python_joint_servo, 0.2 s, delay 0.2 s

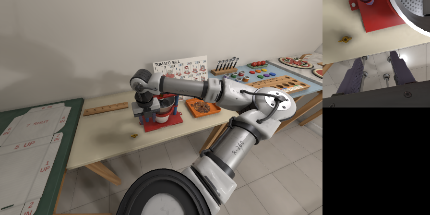R joints 55 105 -76 132 -70 89 -121, 571 85 143, 1 0 -100, 35 -94 1, 48. Torso joints 533. Camera 251 4 566, 70 4 -71, 5 -100 0
arm.servo_j([0.955, 1.839, -1.332, 2.304, -1.225, 1.562, -2.119])
arm.gripper.move(0.048)
torso.move(0.533)

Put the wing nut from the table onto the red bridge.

arm.servo_j([0.717, 1.808, -1.520, 2.300, -1.370, 1.444, -1.923])
